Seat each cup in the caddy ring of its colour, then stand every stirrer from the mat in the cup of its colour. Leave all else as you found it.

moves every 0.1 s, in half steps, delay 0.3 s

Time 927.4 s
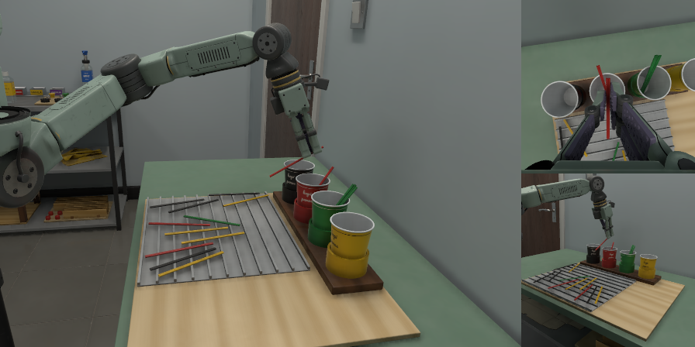C520 R532562468542591499505497400006e423532492

R522508500509482465500
R496552499509482465500
R478584498511482465500
R469596494510484469500
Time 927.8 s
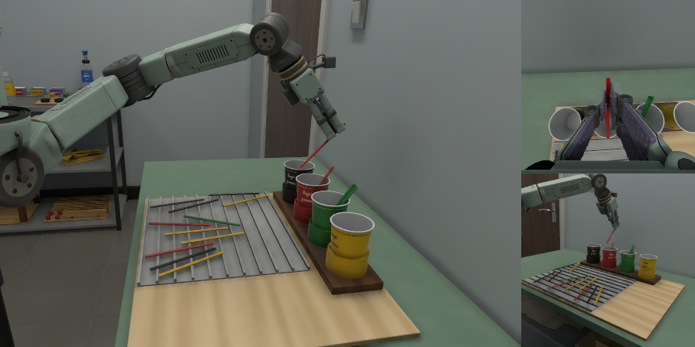C520 R543552469563577510517498401006e424533492

R471590492509488473500
R479570494505492483500
R489548496502496490500
R495526497
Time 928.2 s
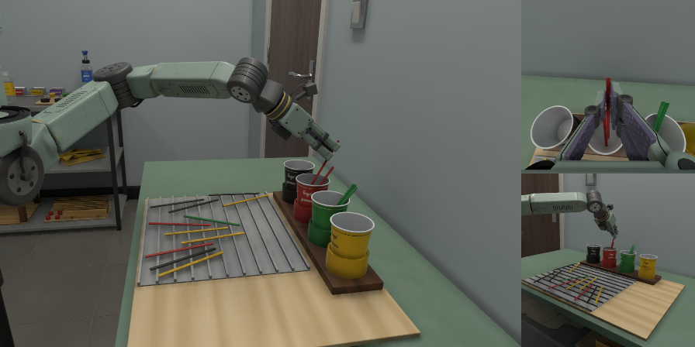C520 R540567469577559524529500404006e415539498

R498510500500498500507
R500500502
hold
hold
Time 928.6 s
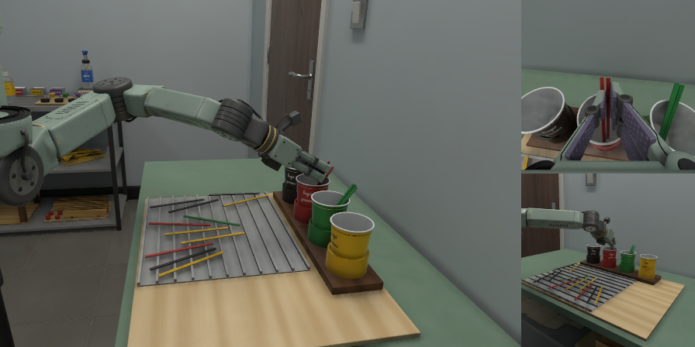C520 R537578467581551528533500405006e412547501

hold
hold
R492494498499504506500
R480486496496508511496
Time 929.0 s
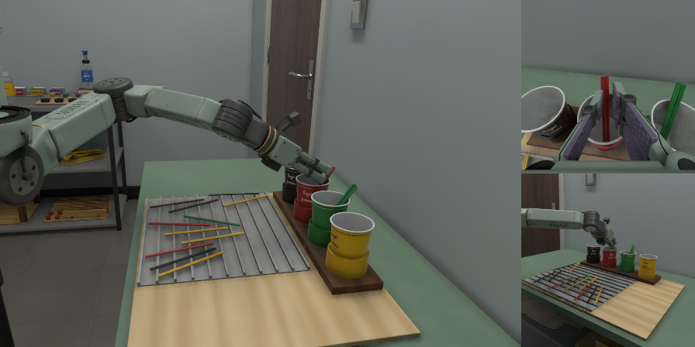C520 R537578467581552528533500406013e413547501

R467476493490510518500
R459472492487514526500
R455474489486516530500
R455480489488516530500
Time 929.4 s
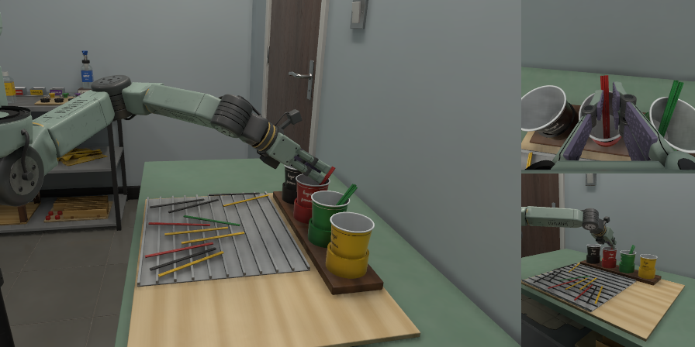C520 R536577467579555526531500405013e411545501

R457492489488518530500
R459504492487518532504
R458516494489518533500
R459524492491518533500
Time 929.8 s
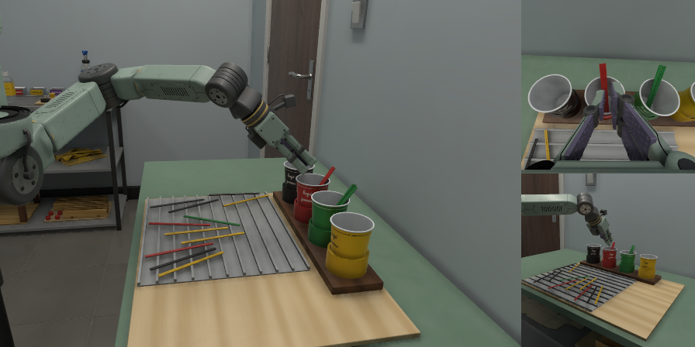C520 R526572465569571512521496402009e405539500

R461532492491518533500
R460536494491520533500
R460538494494520531500
R460540494494518531500
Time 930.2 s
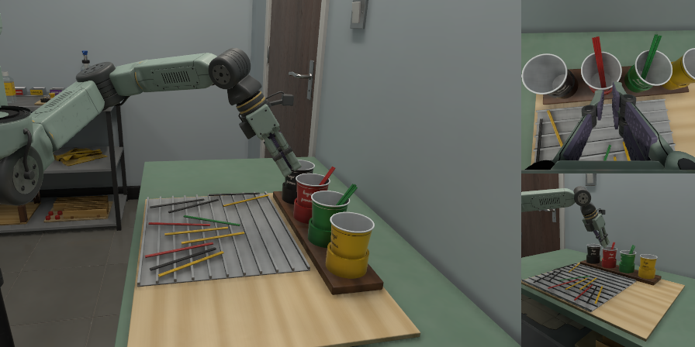C520 R518574463552585499510492401013e405539500

R461540492495518534500
R462538495495520534500
R462538495498520532500
R463538493498520530500
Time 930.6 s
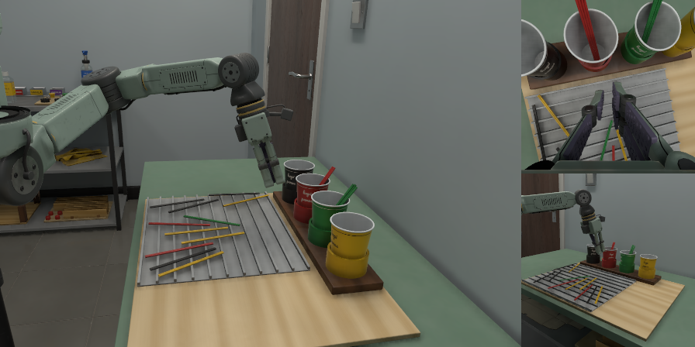C520 R510581462531594488499488401013e408542501

R463538493500520533500
R465538493500520533500
R465538493502520531500
R467536493501518527500
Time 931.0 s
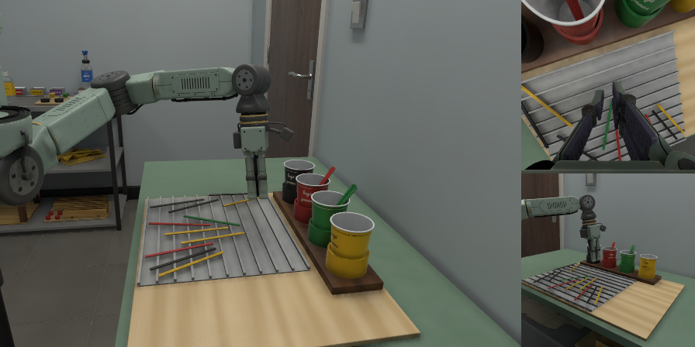C520 R501590461506598483487484402013e413544500

R473528495502516523500
R480520496501512516500
R490510498500506508500
hold
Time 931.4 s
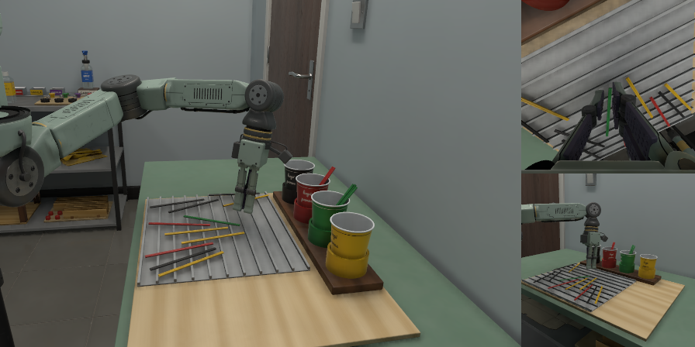C520 R494597459483597484478481404013e419545498

hold
hold
R498510498
R495520495
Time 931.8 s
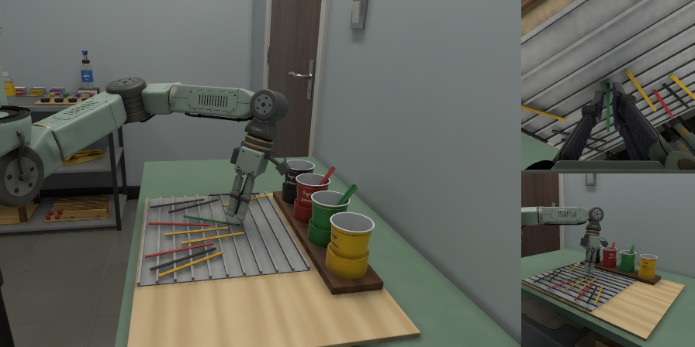C520 R492600459475596486474479406013e422546497

R493526495
R495524497
R496516499
hold
hold
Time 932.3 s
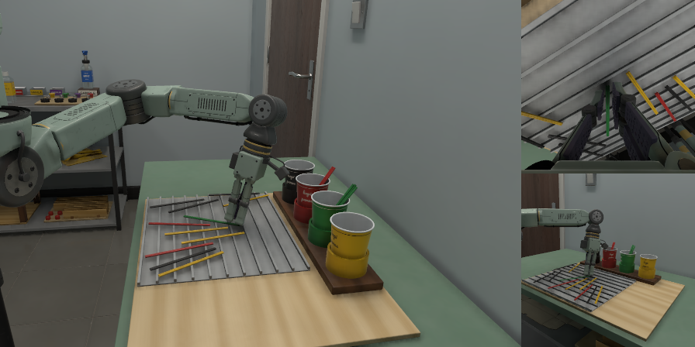C520 R491603458475596486474479406013e421548498

R500498500500500500495
hold
R500500500
hold
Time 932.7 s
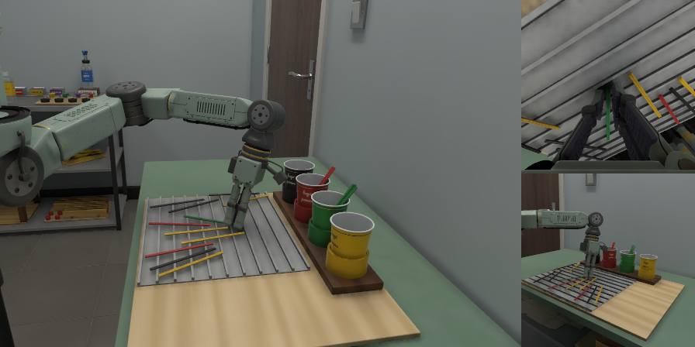C520 R490605458475596486474479406013e421549498

R500498500
R500482500
R500466500
R500456500
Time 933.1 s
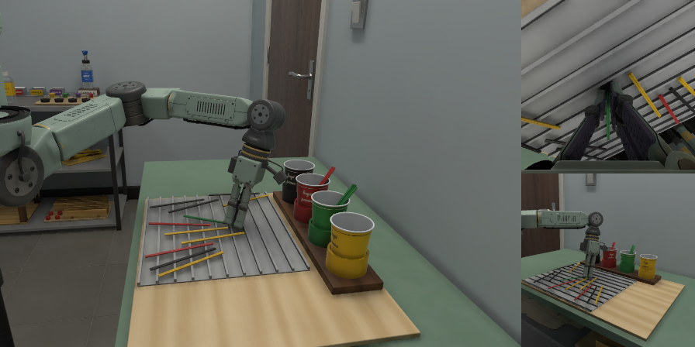C520 R490605458475596486474479406006e421549498

R500460500
R500474498
hold
R500500500
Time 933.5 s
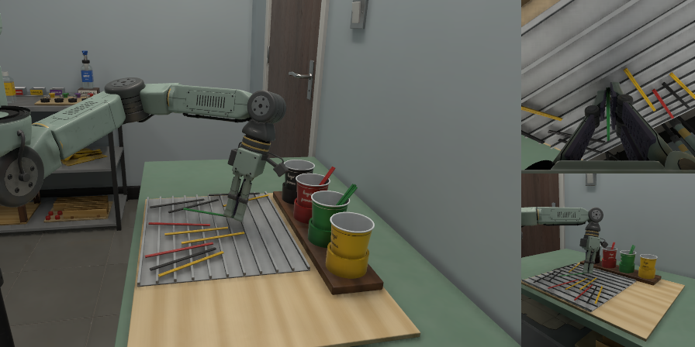C520 R490599458475596486474479406006e421546497

hold
R502498500
R519488498501496496500
R540476494500492488500
R565460491500488480500
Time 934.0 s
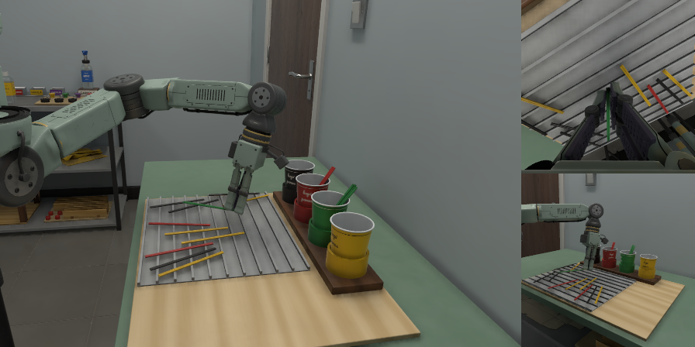C520 R490596458475596486474479406006e421544497

R582446488499486475500
R595438484500484471500
R597436483500484469500
R595434482500484467500
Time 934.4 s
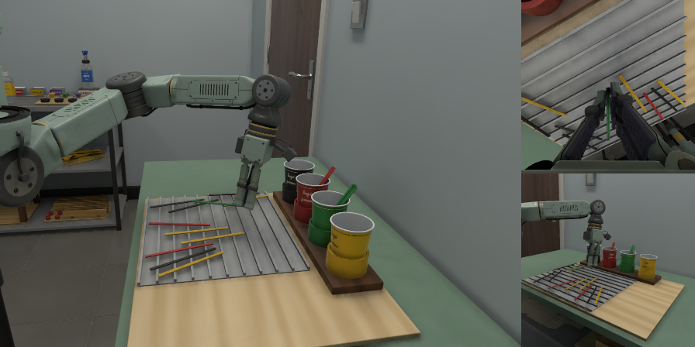C520 R498591457483597485477481405006e423542495

R593436482501484465500
R594434478503482466500
R598432477503482464500
R595434474503484464500
